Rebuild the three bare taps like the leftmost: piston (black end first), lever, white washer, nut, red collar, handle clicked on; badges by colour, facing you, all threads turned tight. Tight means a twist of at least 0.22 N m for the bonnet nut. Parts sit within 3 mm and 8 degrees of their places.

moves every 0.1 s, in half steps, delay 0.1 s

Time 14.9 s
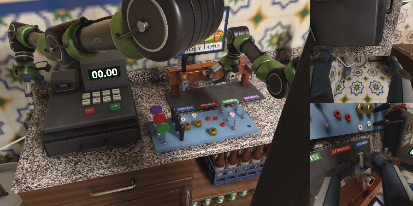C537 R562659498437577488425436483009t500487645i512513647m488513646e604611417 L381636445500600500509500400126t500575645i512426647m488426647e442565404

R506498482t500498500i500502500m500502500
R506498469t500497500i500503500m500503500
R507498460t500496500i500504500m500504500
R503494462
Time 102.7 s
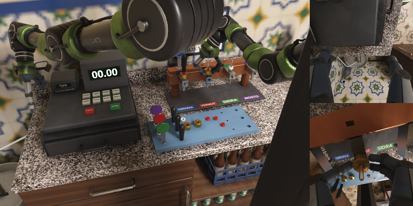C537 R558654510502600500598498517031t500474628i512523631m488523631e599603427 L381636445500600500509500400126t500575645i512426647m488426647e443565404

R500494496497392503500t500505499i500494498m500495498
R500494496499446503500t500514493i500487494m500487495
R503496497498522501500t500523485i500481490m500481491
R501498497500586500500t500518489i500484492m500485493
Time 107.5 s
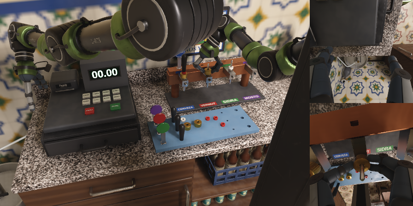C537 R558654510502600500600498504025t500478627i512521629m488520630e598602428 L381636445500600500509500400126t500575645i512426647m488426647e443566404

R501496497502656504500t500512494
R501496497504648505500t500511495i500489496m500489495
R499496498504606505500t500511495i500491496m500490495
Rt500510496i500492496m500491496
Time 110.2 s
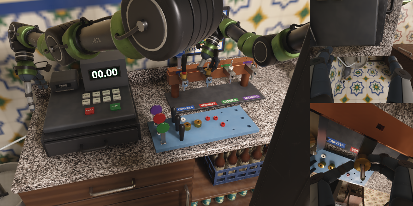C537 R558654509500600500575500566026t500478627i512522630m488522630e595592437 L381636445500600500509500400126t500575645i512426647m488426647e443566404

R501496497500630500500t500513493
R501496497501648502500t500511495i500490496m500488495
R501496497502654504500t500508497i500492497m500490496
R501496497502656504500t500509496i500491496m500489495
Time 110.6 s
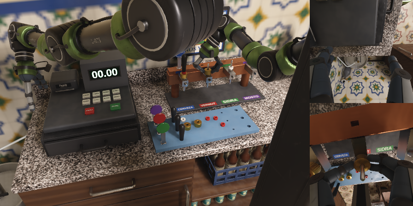C537 R558654510502600500600498504025t500479627i512521630m488521630e598602428 L381636445500600500509500400126t500575645i512426647m488426647e443566404

R503496497502656504500t500510496
R501496497502648504500t500507497i500493497m500492497
R501496497503608503500t500503499i500498499m500498499
R501496497503554503500t500499500i500501500m500501500
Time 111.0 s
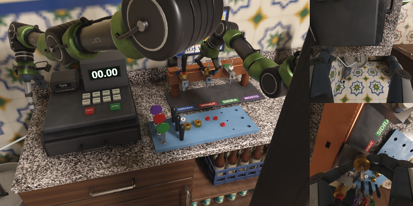C537 R558654510501600498569498427025t500478628i512521630m488521631e599610417 L381636445500600500509500400126t500575645i512426647m488426647e442565404

R500496496503478501500t500498500i500503500m500503500
R503498497502414499500
R504498498502372499500t500499499m500503500
R502500499501354502500
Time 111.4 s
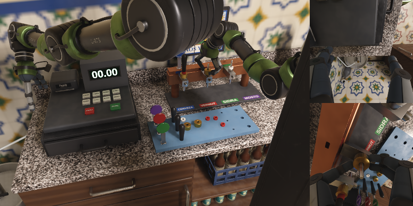C537 R558654509501600499578499437031t500475628i512523630m488523631e598611416 L381636445500600500509500400126t500575645i512426647m488426647e443565404

R502498499502348504500
R502496499502346504500
R501496497500344504500
R499494498499352503500t500502502i500497500m500496500
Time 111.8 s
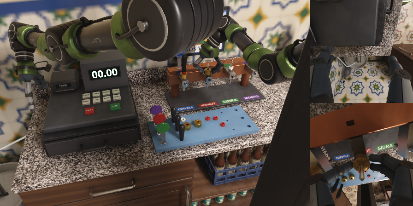C537 R558654509501600500598499517032t500475627i512524630m488524631e599603427 L381636445500600500509500400126t500575645i512426647m488426647e443565404

R500494496497392503500t500498502i500499500m500499500
R500494496499446503500t500506498i500494498m500494498
R502496495499522503500t500515492i500488495m500488495
R501498497500586500500t500519489i500485493m500484493
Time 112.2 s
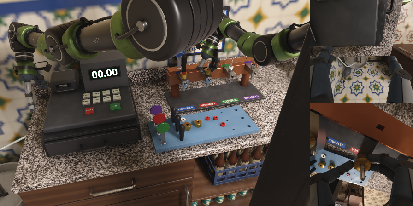C537 R558654510500600500575500566027t500477628i512522630m488522630e595592437 L381636445500600500509500400126t500575645i512426647m488426647e443565404

R501498497500630500500t500515491m500486493
R501496497500648500500t500514493i500487495m500486494
R501496497501654502500t500513494i500488495m500487494
R501496497502654504500t500512495m500488495
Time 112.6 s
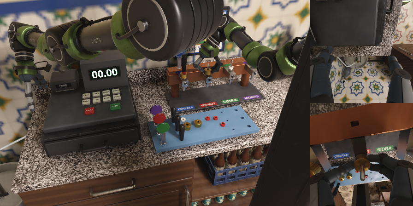C537 R558654510502600500600498504025t500479627i512521630m488521630e598602429 L381636445500600500509500400126t500575645i512426647m488426647e443566404

R503496497502656504500t500511495i500489495m500489495
R501496497504648505500t500508497i500492497m500492497
R501496497504608505500t500503499i500498499m500497499
R500496496505554502500t500500499i500501500m500501500
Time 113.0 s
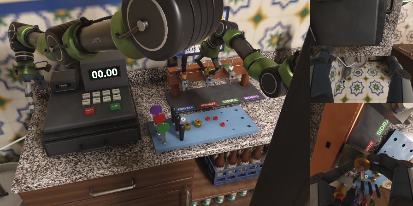C537 R558654510501600498569498428025t500478628i512520630m488521631e598610417 L381636445500600500509500400126t500575645i512426647m488426647e442565404

R500498496503478501500t500498499i500502500m500503500
R503498497502414499500t500498499i500502500m500504500
R504498498500372500500
R502498499501362502500t500498502i500495500m500495500
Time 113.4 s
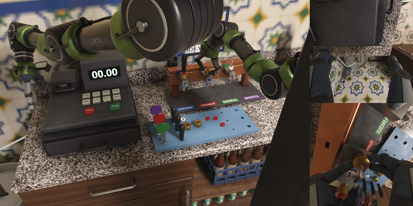C537 R558654509501600499578499437031t500475627i512523631m488523631e598611416 L381636445500600500509500400126t500575645i512426647m488426647e443565404

R500496500502394504500t500498502m500495500
R500496500m500495500
R500496500502492504500t500505498i500496497m500497498
R500496500501530502500t500517491i500487493m500489494
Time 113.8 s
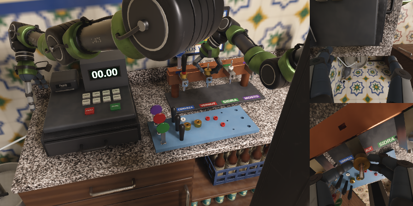C537 R558654509500600500599500487030t500474629i512521632m488520631e599606423 L381636445500600500509500400126t500575645i512426647m488426647e443565404

R500498500500550500500t500526482i500480488m500481489
R500496500500556500500t500526481i500478487m500479488
R499496498500544500500t500525482i500476486m500477487
Rt500524483
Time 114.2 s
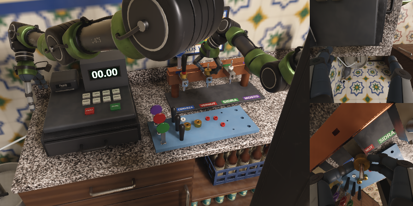C537 R558654510501600499593499464025t500479626i512520631m488520630e599608421 L381636445500600500509500400126t500575645i512426647m488426647e443565404

hold
Rt500523484
hold
hold
R499496498502514504500t500523485i500477487m500478487
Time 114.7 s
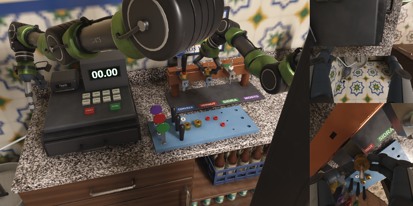C537 R558654510501600499591498458024t500479626i512520631m488520631e599608420 L381636445500600500509500400126t500575645i512426647m488426647e442565404

R499496498502526504500
R499496498503534503500
R499496498503536503500
Rt500522486i500478487
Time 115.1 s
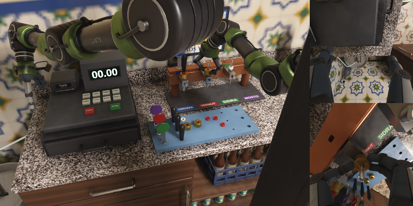C537 R558654510501600499585499447024t500479627i512520631m488520631e599609419 L381636445500600500509500400126t500575645i512426647m488426647e442565404

R498496496502516504500
hold
Rt500521487
hold
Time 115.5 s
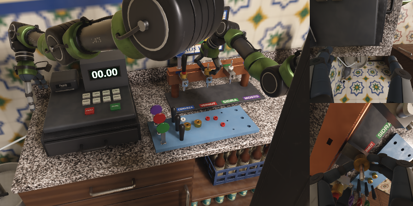C537 R558654510501600499581499441024t500479627i512520631m488521631e599610418 L381636445500600500509500400126t500575645i512426647m488426647e442565404

hold
Rt500512494i500488494m500488494
R498494496t500501500i500499500m500499500
R498492496t500499500i500501500m500501500
R498488496t500497500i500503500m500503500
R501476497t500496500i500503500m500504500
R502464495t500493501i500508499m500508500
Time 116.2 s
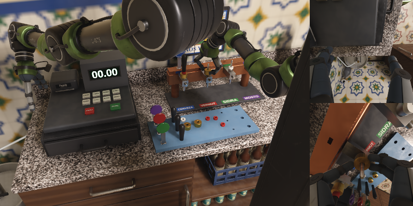C537 R558653510500600500580500441028t500477627i512522632m488522631e599610417 L381636445500600500509500400126t500575645i512426647m488426647e442565404

R498470479t500495501i500508498
R492490456500498500500t500497502i500505499m500504500
R483518425500494500500t500499501
R476542402500492500500t500499501i500499500
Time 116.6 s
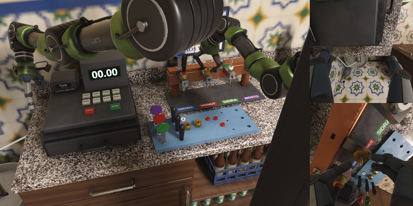C537 R557649507499600500580500440041t500471628i512530631m488529631e599611416 L381636445500600500509500400126t500575645i512426647m488426647e442565404

R469562381500490500500
R465574371500488500500
R462584369500488500500
R460588369497488499500
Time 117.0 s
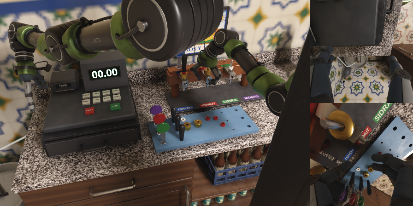C537 R552658490500600500583500445042t500470629i512529631m488529631e601618401 L381636445500600500509500400126t500575645i512426647m488426647e443565404

R460590374497488499500
R463586381497490499500
R467576397499490498500
R474562413499492498500
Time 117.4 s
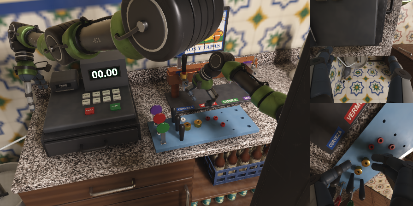C537 R545672469501600499587499450042t500470629i512529631m488529631e604623386 L381636445500600500509500400126t500575645i512426647m488426647e443565404

R483540444
R492520471
hold
hold
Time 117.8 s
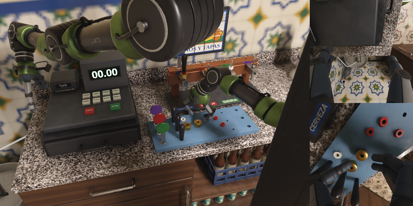C537 R541681458502600499588498453042t500470629i512529631m488529631e607624380 L381636445500600500509500400126t500575645i512426647m488426647e443565404

hold
hold
R504510498
R504524500
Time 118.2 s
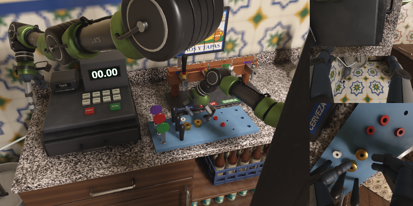C537 R541681458502600499588498453042t500470629i512529631m488529631e607624380 L381636445500600500509500400126t500575645i512426647m488426647e443565404

R504538500
R503544501
R502542499
R502536499t500504500i500496500m500495499
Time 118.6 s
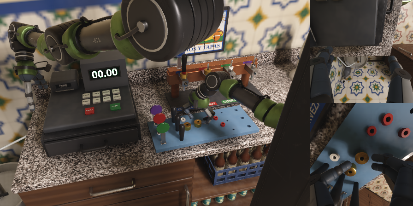C537 R541686458502600499588498453042t500470629i512529631m488529631e606624380 L381636445500600500509500400126t500575645i512426647m488426647e443565404

R504524498t500505500i500495500m500494499
Ri500495500
R504504498t500505500i500495500m500495500
Rt500505500i500495500m500495500
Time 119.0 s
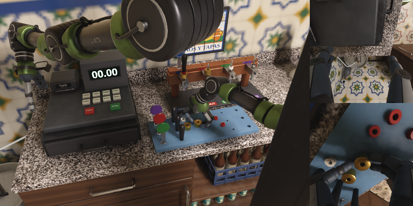C537 R541691458502600499588498453033t500474629i512525631m488524630e606624381 L381636445500600500509500400126t500575645i512426647m488426647e443565404

R501500497i500495500m500495500
Rt500500501i500499500m500499500
Rt500502499i500499499m500499499
Rt500505497i500497498m500497498
Rt500508496i500495498m500495498
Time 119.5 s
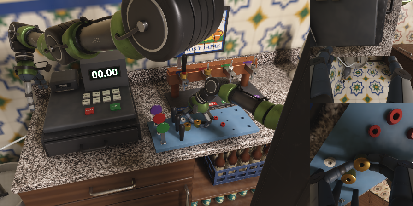C537 R541691458502600499588498453028t500477630i512522631m488521631e606624381 L381636445500600500509500400126t500575645i512426647m488426647e443565404

R504496498
R504492498i500495498
R504484498
R514466512500494500500i500494498m500494498
